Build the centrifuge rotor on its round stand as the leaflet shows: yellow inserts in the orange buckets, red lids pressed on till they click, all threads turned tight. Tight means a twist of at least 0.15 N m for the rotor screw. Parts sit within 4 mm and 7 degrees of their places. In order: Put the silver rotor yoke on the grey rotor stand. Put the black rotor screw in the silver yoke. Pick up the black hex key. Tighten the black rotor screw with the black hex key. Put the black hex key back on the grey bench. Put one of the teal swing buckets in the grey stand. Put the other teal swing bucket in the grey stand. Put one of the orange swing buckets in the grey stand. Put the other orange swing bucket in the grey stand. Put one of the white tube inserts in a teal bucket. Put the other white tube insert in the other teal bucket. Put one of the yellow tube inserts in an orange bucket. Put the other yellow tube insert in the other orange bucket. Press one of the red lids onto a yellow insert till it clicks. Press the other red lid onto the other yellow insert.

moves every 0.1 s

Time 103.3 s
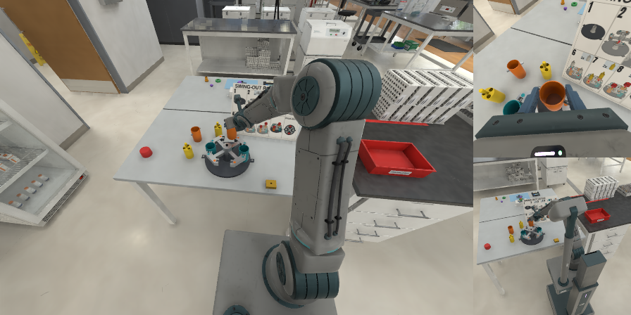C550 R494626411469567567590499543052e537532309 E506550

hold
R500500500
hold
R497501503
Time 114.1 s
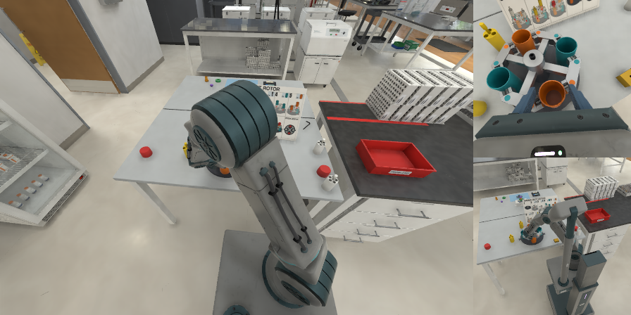C550 R488648371534576555586499448066e500535294 E506550

R527485507500503500500
R541488510500503500500
R550491512e519491498
R554494513500502500500
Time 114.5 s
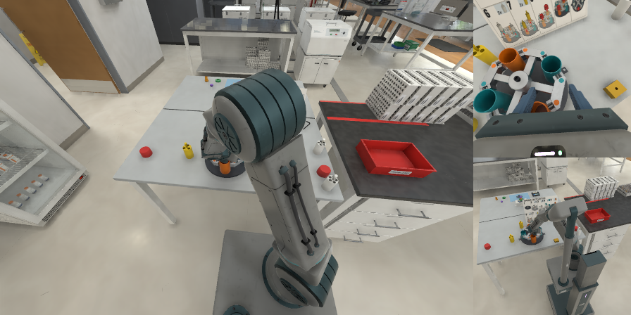C550 R503643375536577553584499445066e507531293 E506550

R554496513
R554496514
R554496513501501500500
R554496513501501500472
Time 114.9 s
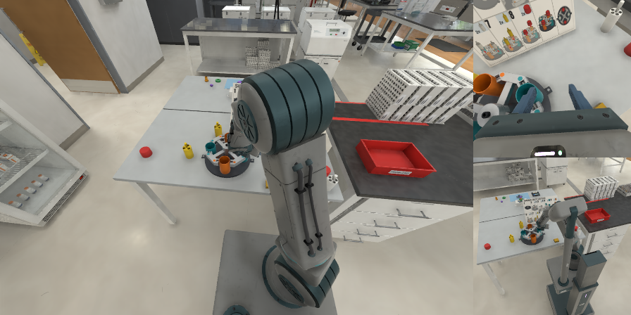C550 R526642380537577553583499444066e515529295 E506550

R554496513500501500500
R554496513500502500500
R554496513
R554496513
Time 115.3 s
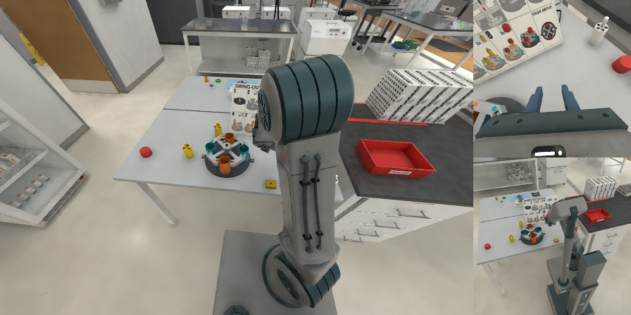C550 R549640386537577552582500442038e522529298 E506550

R554496513500501500500
R554496513
R554496513500501500500
R554497513500501500500
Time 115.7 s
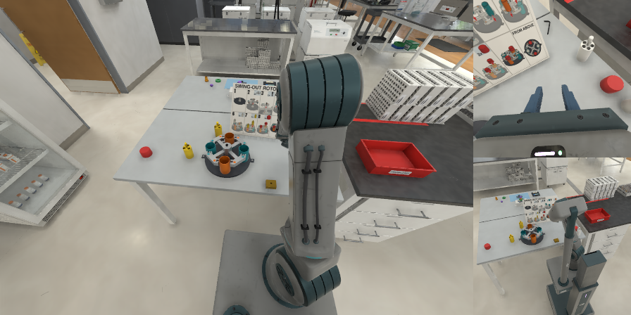C550 R571639391538577552581500441038e529530304 E506550

R554496513
R554496513500502500500
R554496513
R554497513
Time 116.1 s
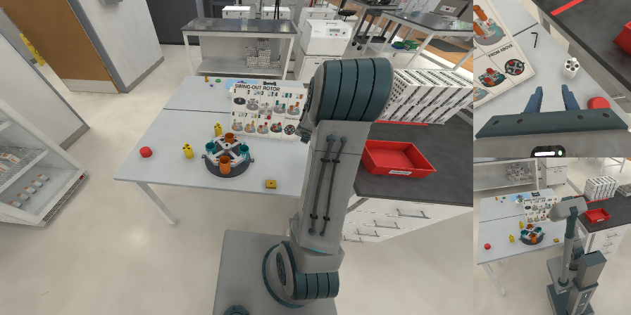C550 R594638396539577551580499439038e545532309 E506550

R552497512501501500500
R549497510501502500500
R538499508
R526501505500501500500
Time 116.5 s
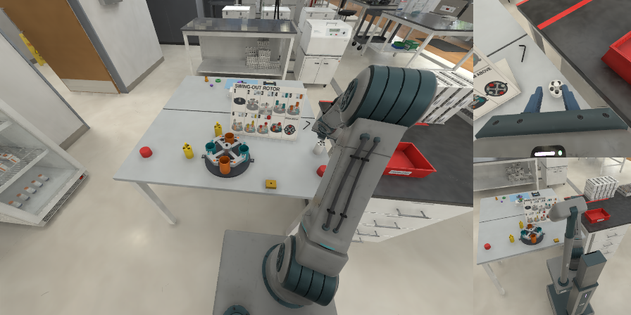C550 R613637401540577550578500438038e562536311 E506550

R512501503500501500500
hold
hold
hold
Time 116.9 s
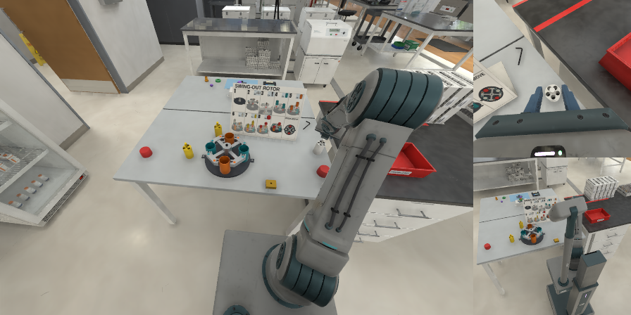C550 R617637402540577550578500437038e564537311 E506550

R501506502
R502513504
R503521506
R504524506
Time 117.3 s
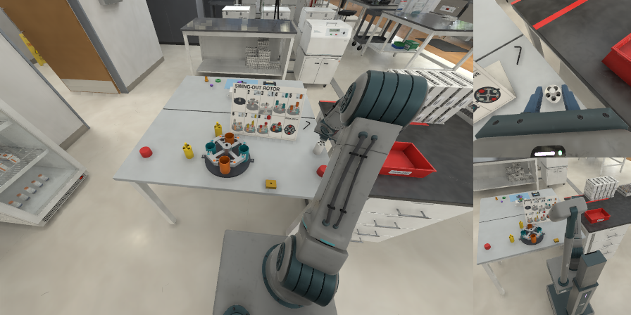C550 R617642403540577550578500437038e563539316 E506550

R504521506
R503516505
R502509502
hold
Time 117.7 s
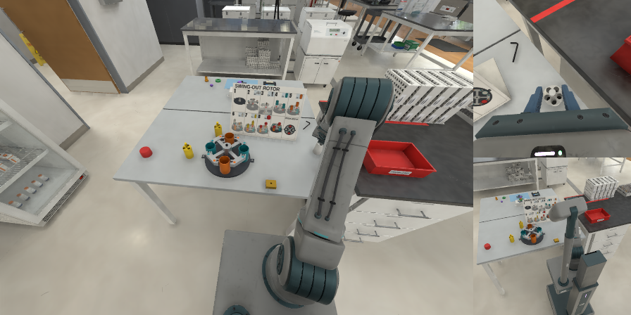C550 R619649405540577550578500437038e560544322 E506550

hold
hold
R500500500500500500462
hold
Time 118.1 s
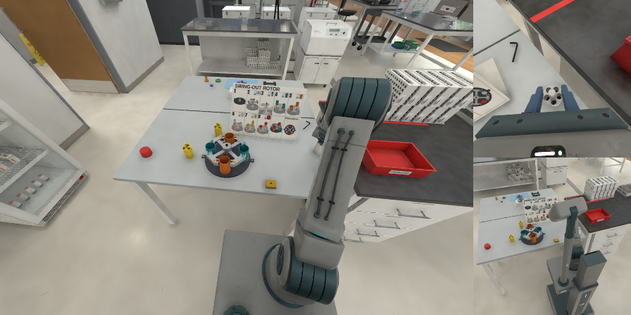C550 R619649405540577550578500437020e560544323 E506550

hold
hold
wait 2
R499496500500499500500
R498488499500498500500
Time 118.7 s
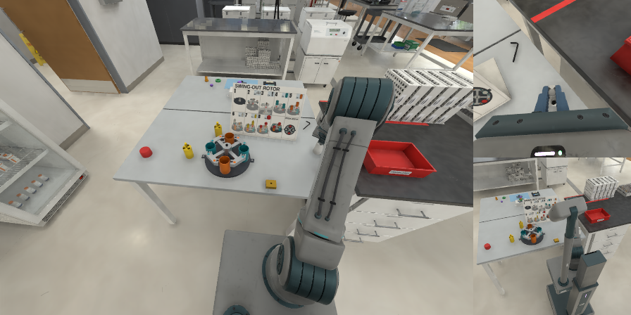C550 R618648405540577550578500438013e561544322 E506550

R491481496500494500500
R480478493500488500500
R469479490500484500500
R464483488500482501500
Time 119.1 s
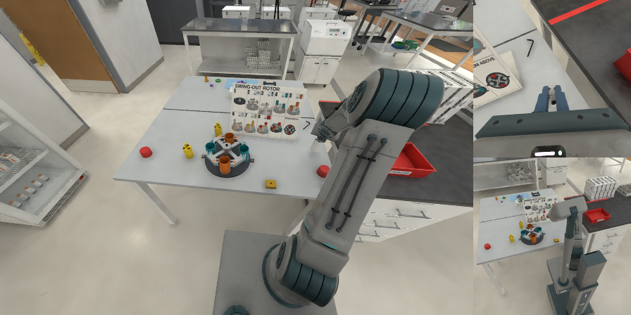C550 R609640402531577556588499453013e565537311 E506550

R461486487500481501500
R459487487500481501500
R455487487500481500500
R453487486500481500500
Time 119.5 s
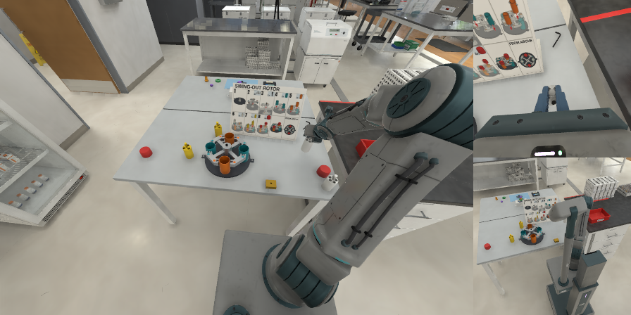C550 R591634396514577562598499479013e571531297 E506550

R450488487500481501500
R448488488500481501500
R445488489500481501500
R443488490500481501500
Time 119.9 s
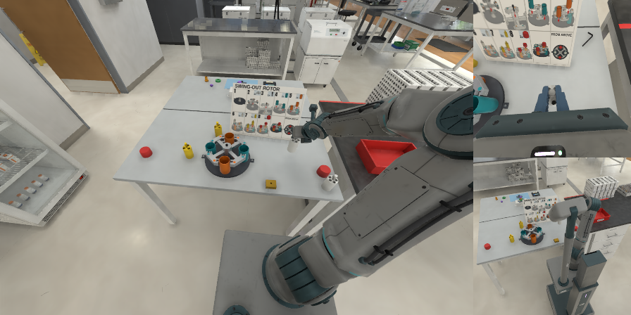C550 R569629391497577564600499506013e578530286 E506550

R443488491500482501500
R443489492500483501500
R443490492500484501500
R443490492500484500500
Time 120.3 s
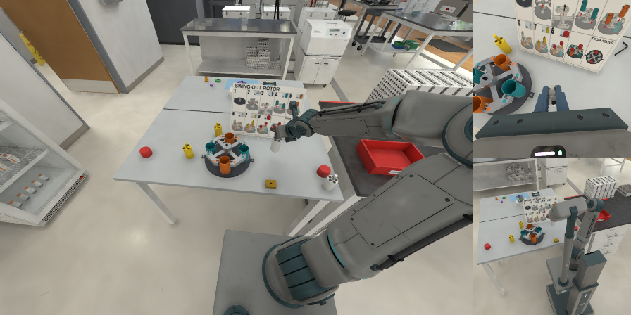C550 R545625388482577561595499530013e583531283 E506550

R445490492500485500500
R447491492500485501500
R455494493500487501500e512511513
R468497495500490500500e512511513
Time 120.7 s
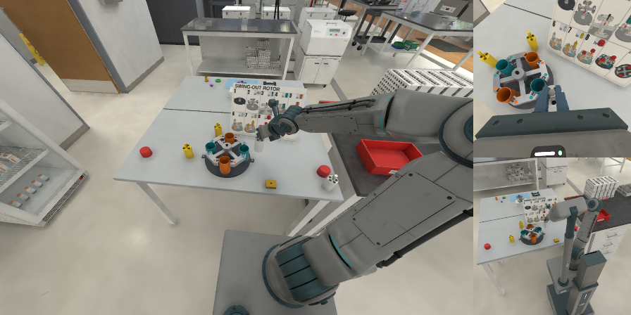C550 R525622385470577556588499548013e586534287 E506550

R481499497500494500500e508508510
R492499499e503503505
R498499500500499501500e501501501
Re500501500
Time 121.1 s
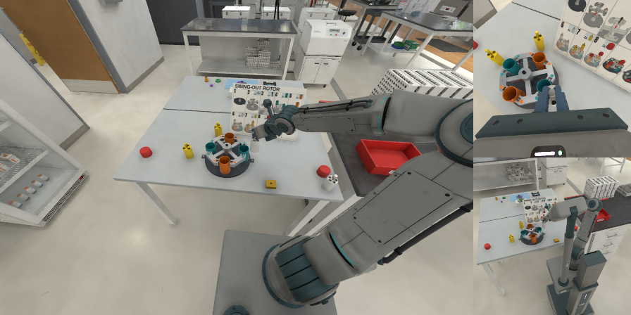C550 R522622384467577554586500552013e588536290 E506550

hold
hold
R493500503
R484501507
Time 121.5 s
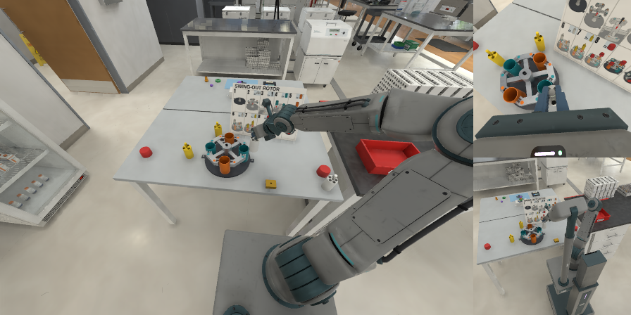C550 R520621385467577555586500552013e587536291 E506550

R474503511500500499500
R469505513
R476508510
R487512505
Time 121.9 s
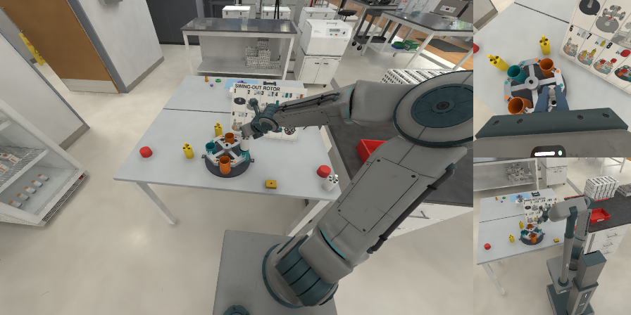C550 R510624390468577554586499552013e576534298 E506550

R497516501
R499518500
R499521500
R500522500
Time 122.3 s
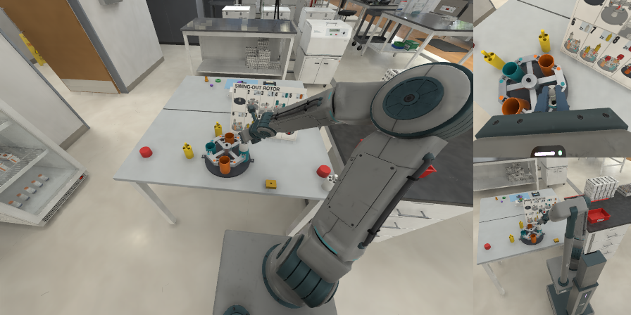C550 R509632390467577555586500552013e569533302 E506550

R500522499500500499500
R499520498e450490503
R499515499e453493502
R500513499e468498504
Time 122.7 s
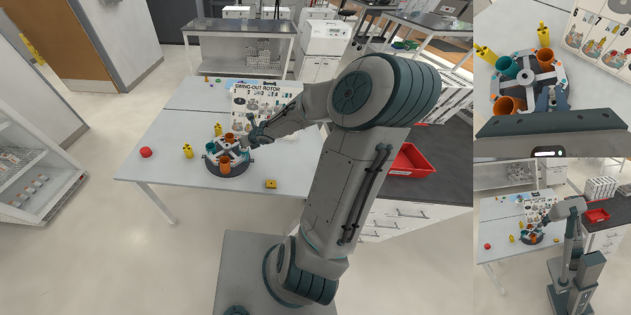C550 R509640390468577555586499552013e551529303 E506550

R501514499e478502507
R501515500e483504508
R500514500e487505509
R501511500e491504507
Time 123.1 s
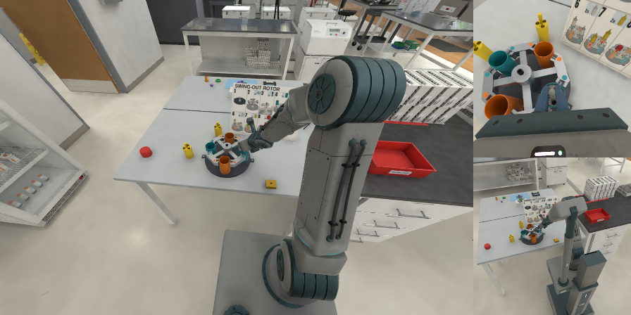C550 R509645390468577555586499551013e542531306 E506550

hold
hold
hold
R501503499
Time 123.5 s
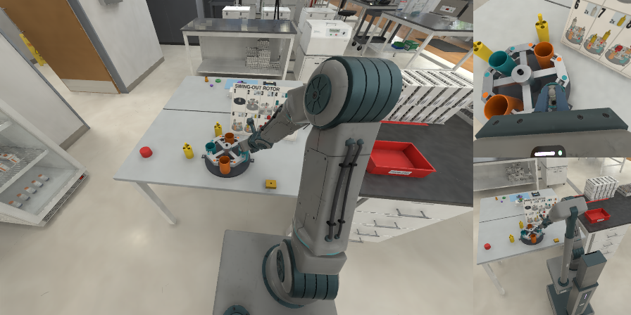C550 R509645390467576556586499551013e541531307 E506550

R501501499499500499515
hold
R500500500
hold
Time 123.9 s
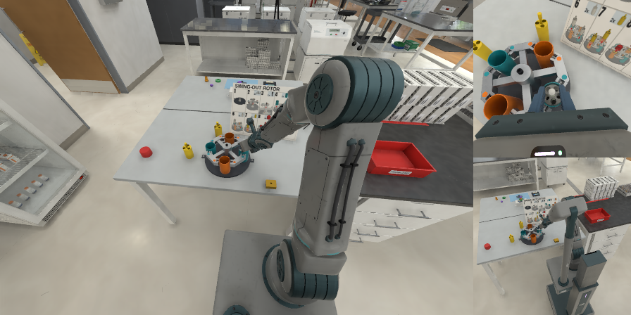C550 R509645390468577555586499551028e542531307 E506550

hold
hold
R501490500
R504481500
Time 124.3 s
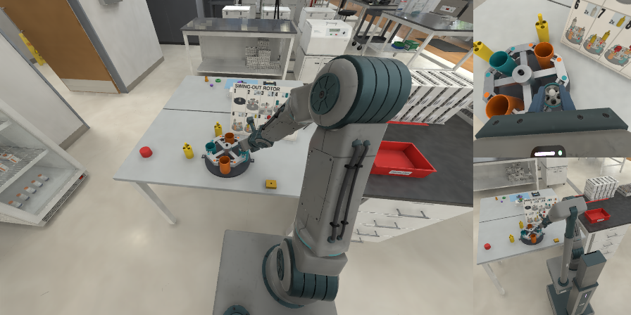C550 R509643390468577555586499551028e543530305 E506550

R512477501500500501500e525494486
R518479502e516494485
R520481502e500492484
R527484501e493493484
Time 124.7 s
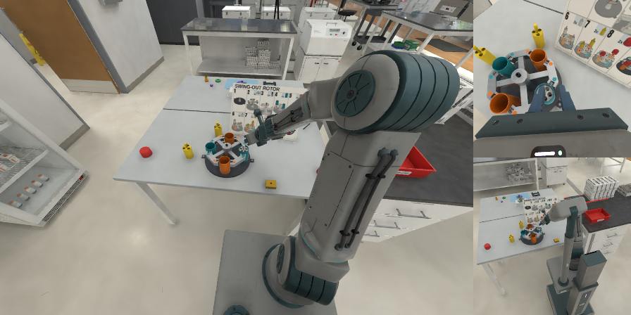C550 R517634391467577555586500551028e549527299 E506550

R541487502e500495488
R554493502500500500500
R559498502
R557502500
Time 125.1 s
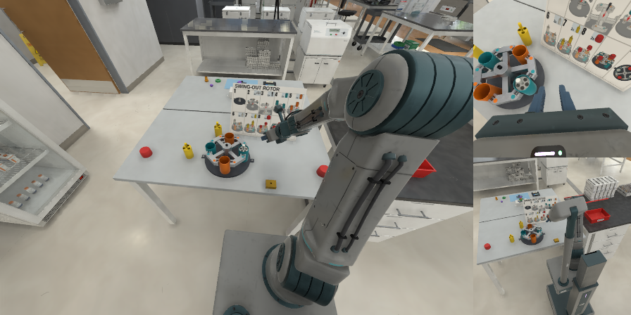C550 R538632391467577555586500551028e552526296 E506550

R557503497
R557503492
R556503487
R554504481
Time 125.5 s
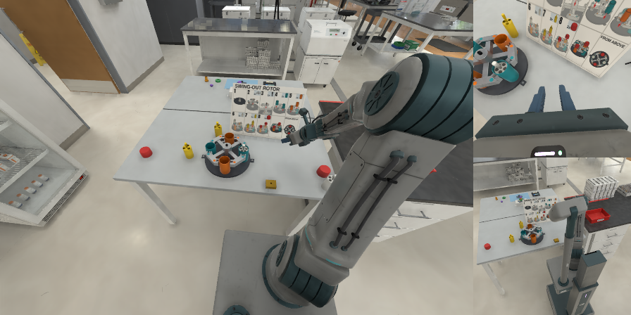C550 R562633387467577555586500551028e559527296 E506550

R552504476
R550503471500500500510
R547503467
R544503463
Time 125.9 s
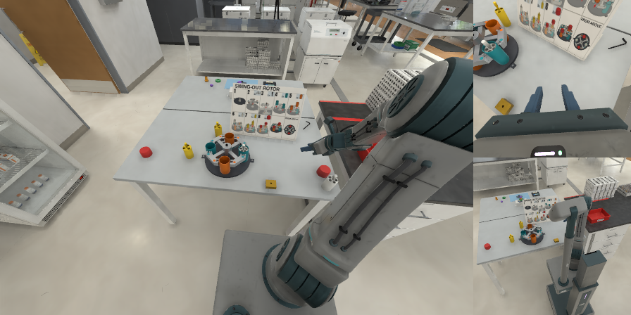C550 R582634374467577555586500551038e565527292 E506550

R542503460
R540502459
R539503458
R538503458
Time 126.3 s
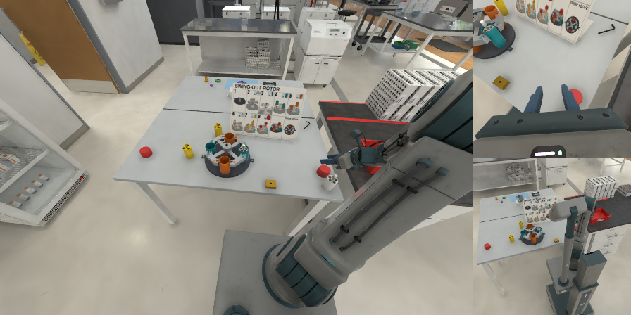C550 R599635357467576555586500551038e570527287 E506550

R537504459
R532504465
R524504474
R515503485
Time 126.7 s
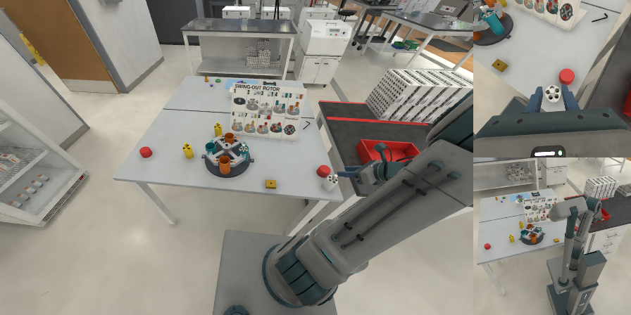C550 R611636344467576555586500551038e576529284 E506550

R506502494
R501501498
hold
hold
R497506503
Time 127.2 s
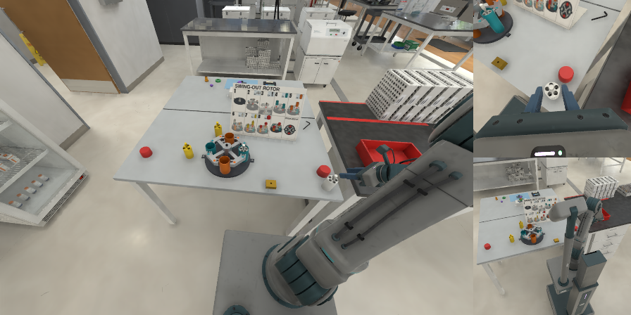C550 R612637343467576555586500551038e577529284 E506550

R494513507
R492521509
R493524509
R494523507
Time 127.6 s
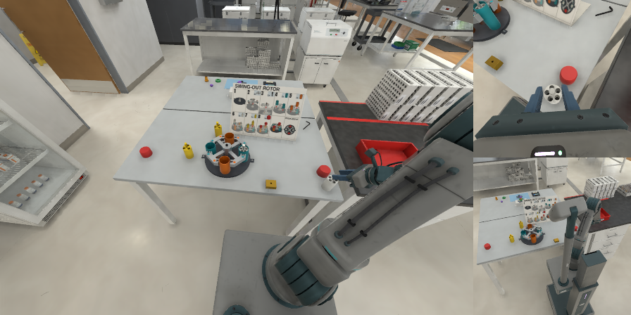C550 R609646346467576555586500552038e580532287 E506550

R496518505
R498509503
R499503501
R500500500
hold
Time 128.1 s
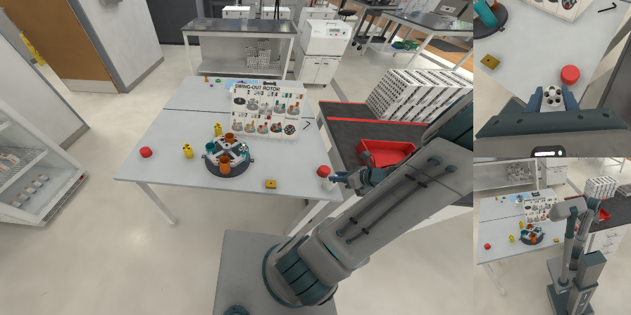C550 R608649347467577555586500551038e583534289 E506550

R501500500500500500462
hold
hold
hold
R500498500
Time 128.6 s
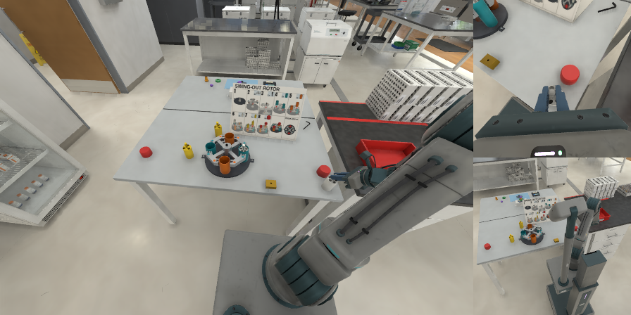C550 R608649347467576555586500551013e583534289 E506550

R499490500500499499500
R497480501500498499500
R491469507500496500500
R484463515500494501500
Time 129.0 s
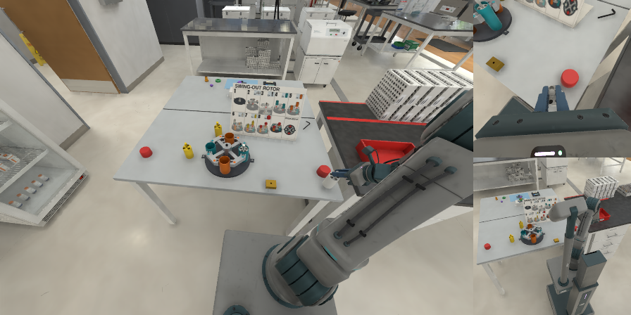C550 R607642348466577554584500554013e578530287 E506550

R474466524500493500500
R466473532500495500500
R461481536500497500500
R460487538501497500500
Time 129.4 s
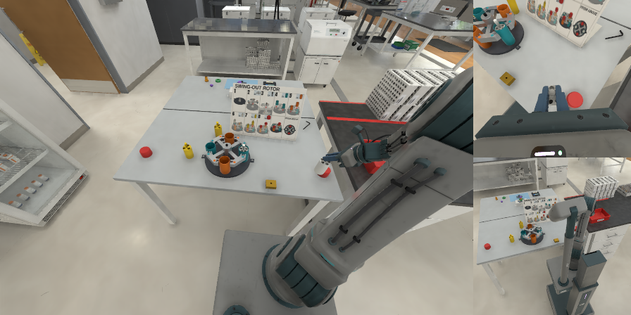C550 R594630360462577551580500560013e568527287 E506550

R459491538
R458492537500498501500
R456492535
R456492534500498500500
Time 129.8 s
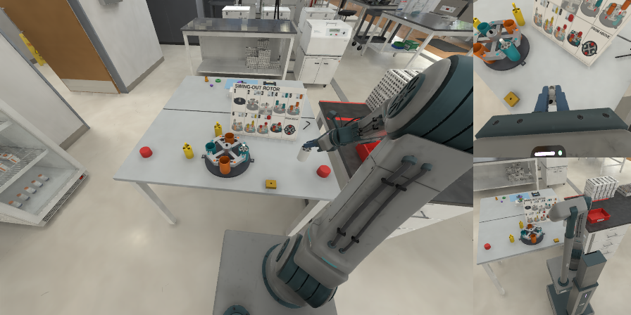C550 R576627376460577549578501563013e563526291 E506550

R456492533
R454492531501498500500
R453491529
R451491527500498501500
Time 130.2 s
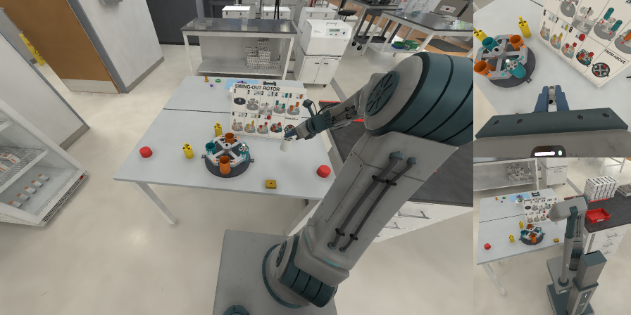C550 R557624389459577549576500565013e557527295 E506550

R450491524500498500500
R448491520500498500500
R446490515501498500500
R446490511500498500500
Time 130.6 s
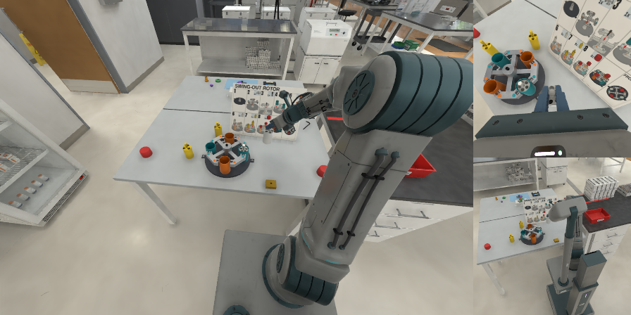C550 R535620398457577547574500567013e551527298 E506550

R446490505500498500500
R445490499500498501500
R445490491501497501500
R447490486
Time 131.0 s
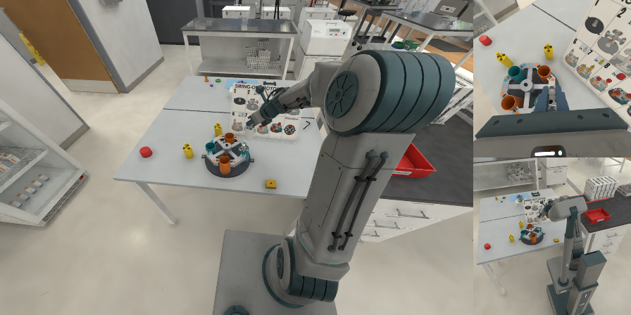C550 R512616398455577546572500569013e544526297 E506550

R448491482500498500500
R447491480500498500500
R447494479500497500500
R448498479500496500500
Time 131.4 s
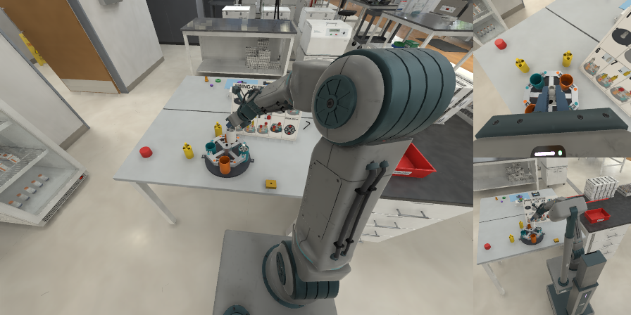C550 R490613391454577545570500572013e537524292 E506550

R453508481499495500500e492501503
R460517484499494501500
R475522490500495501500
R488520494500496500500
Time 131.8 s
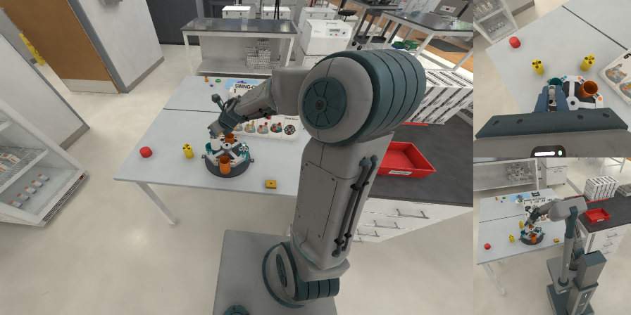C550 R474619384451577541564500577013e535525295 E506550

R497512498500498500500
hold
hold
R500499499
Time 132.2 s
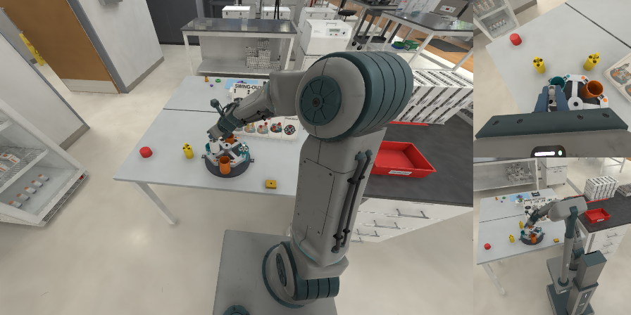C550 R473622384450577540563500578013e535526297 E506550

R499499501
R496500506
R491501513
R485502522
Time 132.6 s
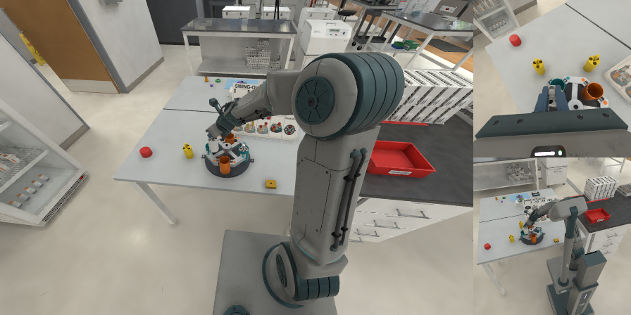C550 R471622386450577540563500578013e534527299 E506550

R483504526
R487508520
R493511511
R498514504
